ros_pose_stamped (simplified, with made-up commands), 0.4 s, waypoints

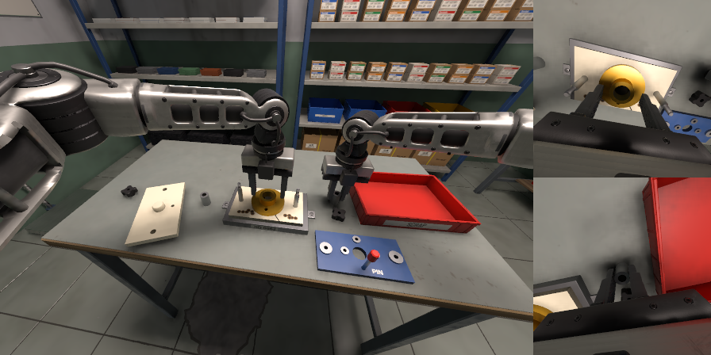R 491 -192 28, 0 0 -100, -12 -99 0, 23. L 453 6 77, 0 0 -100, -12 -99 0, 64. Base. Head 1 40. Camera 125 2 400, 76 2 -64, 2 -100 0
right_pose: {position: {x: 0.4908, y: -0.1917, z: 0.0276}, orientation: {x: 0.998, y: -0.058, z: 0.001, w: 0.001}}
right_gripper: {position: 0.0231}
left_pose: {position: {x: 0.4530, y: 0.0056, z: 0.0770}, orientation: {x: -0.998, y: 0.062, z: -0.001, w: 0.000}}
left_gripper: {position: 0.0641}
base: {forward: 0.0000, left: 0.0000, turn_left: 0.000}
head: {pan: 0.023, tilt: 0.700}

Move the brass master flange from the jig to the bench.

right_pose: {position: {x: 0.4909, y: -0.1917, z: 0.0277}, orientation: {x: 0.998, y: -0.058, z: 0.002, w: 0.000}}
right_gripper: {position: 0.0131}
left_pose: {position: {x: 0.4533, y: 0.0063, z: 0.0592}, orientation: {x: -0.998, y: 0.062, z: 0.000, w: 0.001}}
left_gripper: {position: 0.0241}
base: {forward: -0.0001, left: 0.0000, turn_left: 0.000}
